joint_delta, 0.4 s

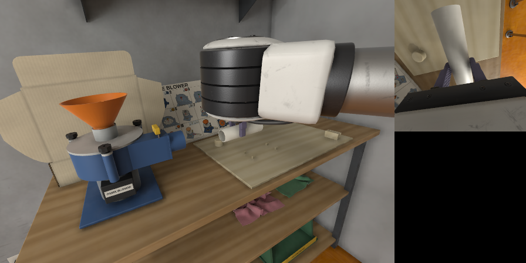R joints -40 93 89 84 -93 -92 47, 819 -24 125, -1 0 -100, -100 3 1, 43. Torso joints 638. Base. Camera 359 352 362, 84 -41 -36, -46 -88 -9

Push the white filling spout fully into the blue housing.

R421520465479486462605490 T502
